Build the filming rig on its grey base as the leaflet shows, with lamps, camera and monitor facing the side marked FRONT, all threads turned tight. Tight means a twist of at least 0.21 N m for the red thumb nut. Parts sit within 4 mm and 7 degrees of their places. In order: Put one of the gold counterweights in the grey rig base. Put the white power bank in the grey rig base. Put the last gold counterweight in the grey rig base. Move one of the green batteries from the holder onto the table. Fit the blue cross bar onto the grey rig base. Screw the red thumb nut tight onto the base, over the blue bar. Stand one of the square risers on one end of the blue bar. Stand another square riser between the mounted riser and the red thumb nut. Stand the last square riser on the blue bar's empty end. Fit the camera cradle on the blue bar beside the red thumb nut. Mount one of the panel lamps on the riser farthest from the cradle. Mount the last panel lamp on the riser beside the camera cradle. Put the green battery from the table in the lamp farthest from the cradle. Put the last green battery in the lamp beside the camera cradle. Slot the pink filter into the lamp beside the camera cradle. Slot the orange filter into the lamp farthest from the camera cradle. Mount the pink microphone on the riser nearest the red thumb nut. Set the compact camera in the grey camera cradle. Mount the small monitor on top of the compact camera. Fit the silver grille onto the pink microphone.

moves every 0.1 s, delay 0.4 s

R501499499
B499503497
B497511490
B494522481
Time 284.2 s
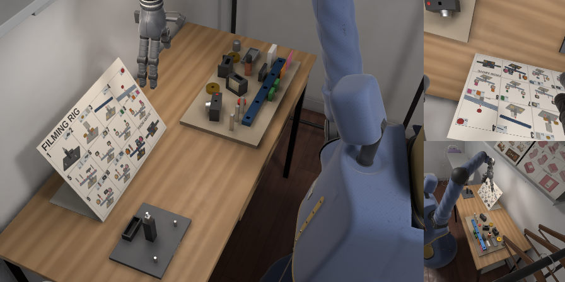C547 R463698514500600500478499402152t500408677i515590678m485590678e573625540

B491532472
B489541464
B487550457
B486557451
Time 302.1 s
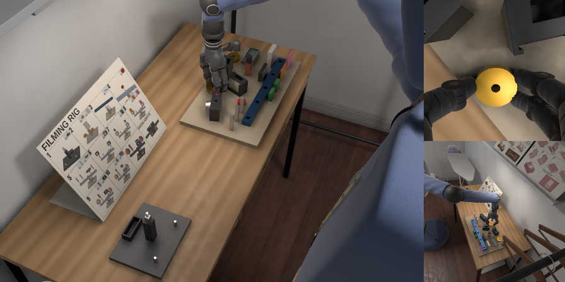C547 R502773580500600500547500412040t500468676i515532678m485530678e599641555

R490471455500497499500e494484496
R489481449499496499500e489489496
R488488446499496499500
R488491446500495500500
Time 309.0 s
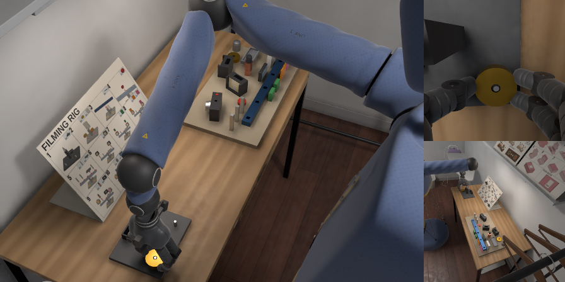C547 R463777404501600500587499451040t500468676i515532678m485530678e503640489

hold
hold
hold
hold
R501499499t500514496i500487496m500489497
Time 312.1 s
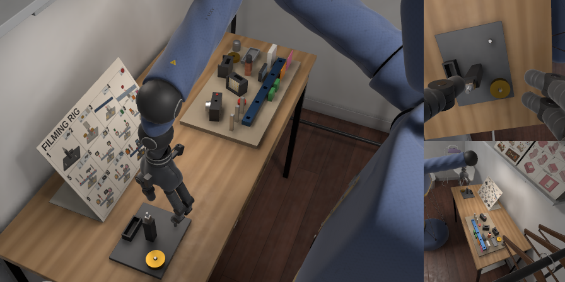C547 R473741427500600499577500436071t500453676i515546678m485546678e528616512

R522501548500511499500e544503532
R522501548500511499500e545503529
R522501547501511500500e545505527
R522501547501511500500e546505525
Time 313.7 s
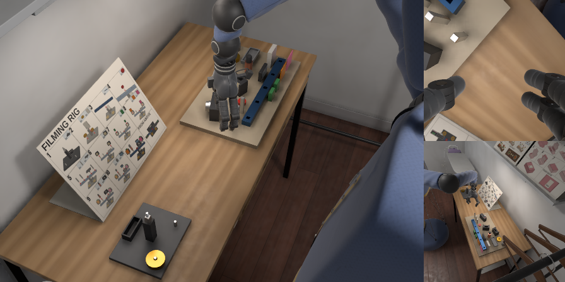C547 R513745517499600499519499402071t500453676i515546678m485546678e607623553

R521501547501511500500e531506501
R522501547501511500500
R522500547502511500500
R522500547502511500500
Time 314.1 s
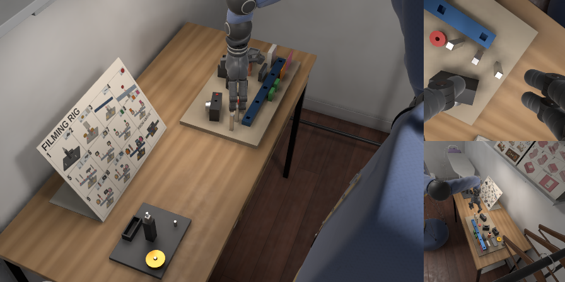C547 R522746536500600499504499400071t500453676i515546678m485546678e623626554

R521500548501511500500e519505499
R521501548501511499500
R521501547501511499500
R521501546501509500500
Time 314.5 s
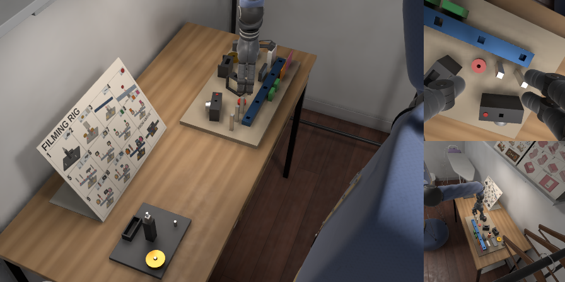C547 R533747560499600499485499401071t500453676i515546678m485546678e636630555

R522500547501509500500e510507500
R523500548501508500500e506504500
R521500548502506500500e503503500
R521501547502505500500e499505501
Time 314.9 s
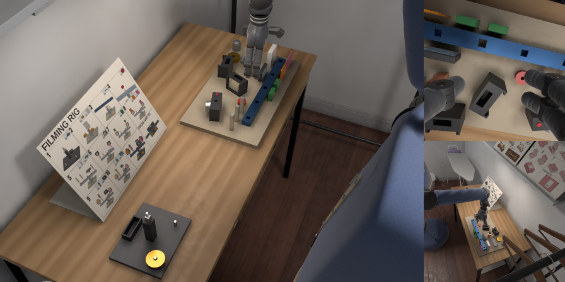C547 R541748579500600499471499404071t500453676i515546678m485546678e643632554

R521501546501504499500e497505501
R521503545501503499500e492505502
R519505541e490504502
R513506529e491506502
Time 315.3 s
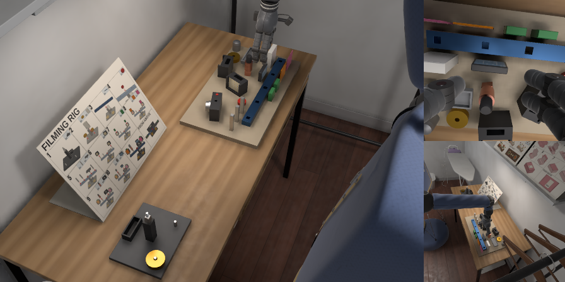C547 R552749604499600499461499408071t500453676i515546678m485546678e645634554

R507505515e493507502
R503503505e496505501
R500499500e495502501
R499498498501500500500
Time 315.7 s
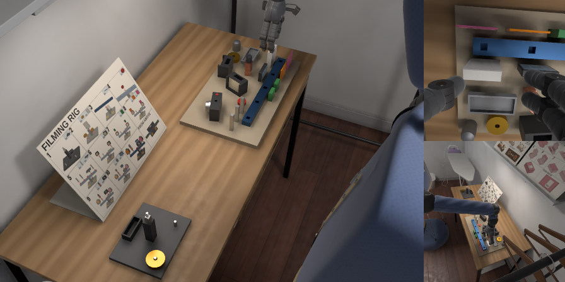C547 R560752620500600499459499409071t500453676i515546678m485546678e643635555

hold
hold
hold
R500497498
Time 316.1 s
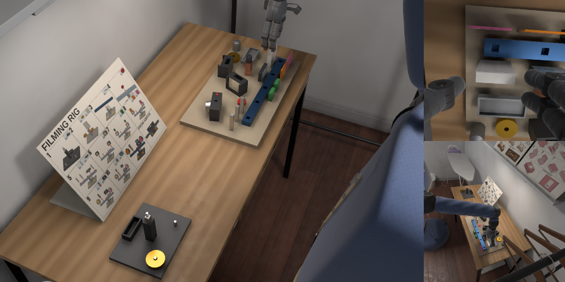C547 R560753621500600500459500409071t500453676i515546678m485546678e642636555

hold
hold
hold
R501502498
R501508498
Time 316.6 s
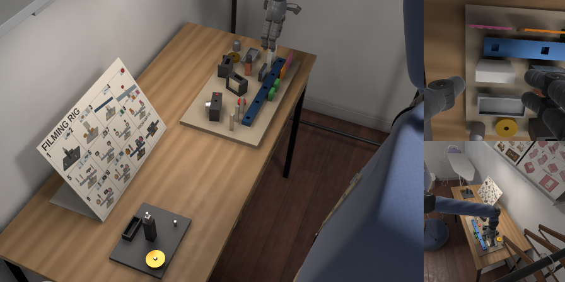C547 R560753621500600500459500409071t500453676i515546678m485546678e643636555

R501516498
R500520498
R500517499
R500510499
R501504498
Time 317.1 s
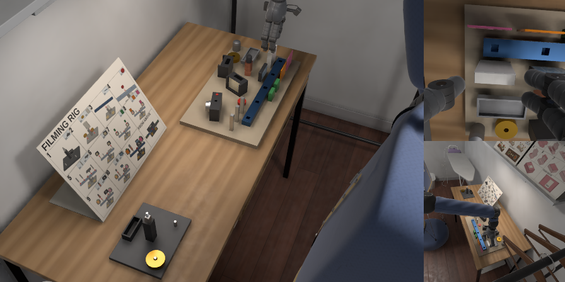C547 R560757620500600500459500409071t500453676i515546678m485546678e642637555

hold
hold
Rt500504500i500496500m500496500
Rt500512500i500488500m500488500
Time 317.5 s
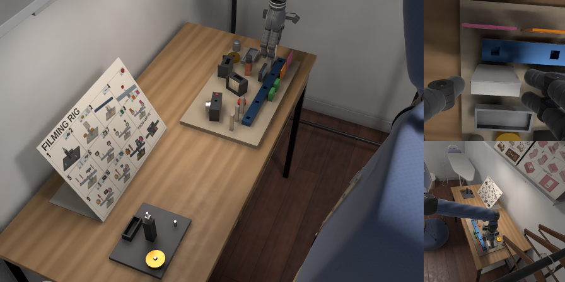C547 R560763621500600500459500409071t500453676i515546678m485546678e641640556

Ri500488500
Rt500502500i500498500m500498500
Rt500507499i500496499m500495499
Rt500515497i500491498m500489498
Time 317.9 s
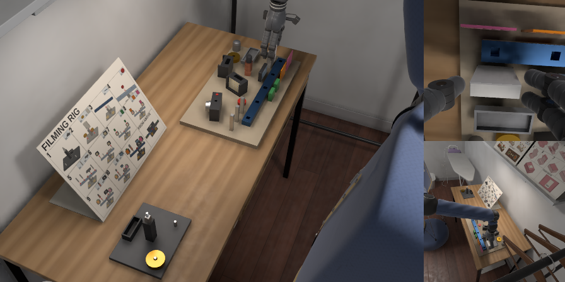C547 R560763621500600500459500409063t500457676i515542678m485542678e641640556

Rt500519495i500486497m500485497
hold
Rt500520495i500485497m500482496
Rt500519495i500487497
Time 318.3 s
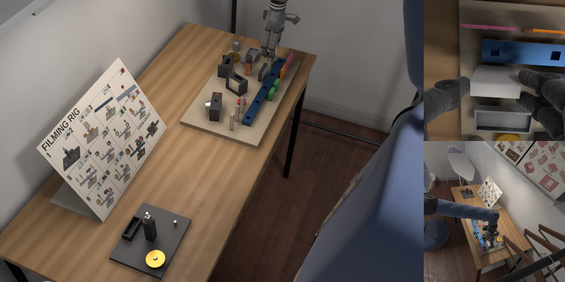C547 R560763621500600500459500409053t500462676i515537678m485538678e641640556

Ri500489498m500481496
R500497498i500494499m500480496
R500493498
R500486498
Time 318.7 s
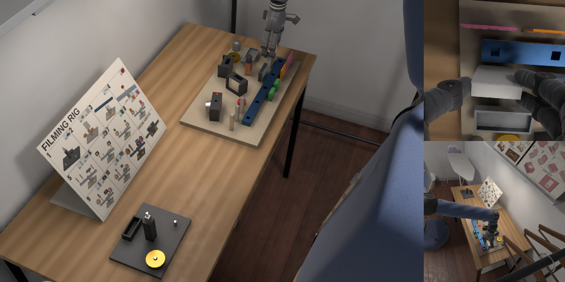C547 R560763621500600500459500409048t500464676i515530677m485539678e641640556

R500476498
R499468496e497488499
R494460488e498484498
R488455479e498485498
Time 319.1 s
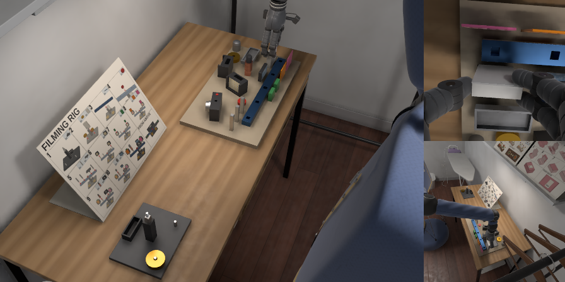C547 R560761621500600500459500409048t500464676i515530677m485539678e642639555

R481464467500500499500e497487498
R475476458e494491499
R473488454e490497501
R472496452e490498501
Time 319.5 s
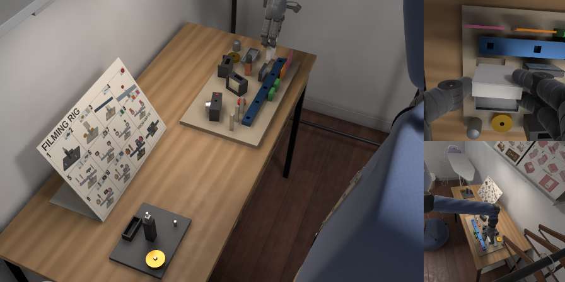C547 R558745616500600500459500409048t500464676i515530677m485539678e645633554

R472500451e487499502
R472501451e486500502
R472501451e484500502
R472500451e482500502
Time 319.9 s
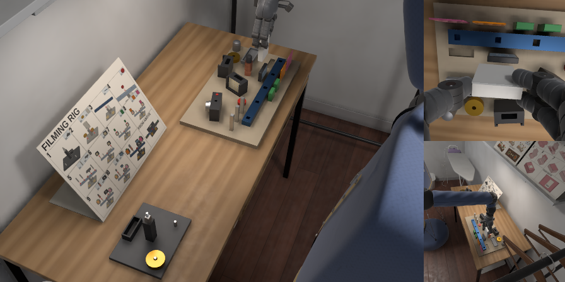C547 R546739597500600501459501409048t500464676i515530677m485539678e643629553

R472500451499499501500e480500502
R472500451e478498501
R472500452e475499501
R472501452e473500501
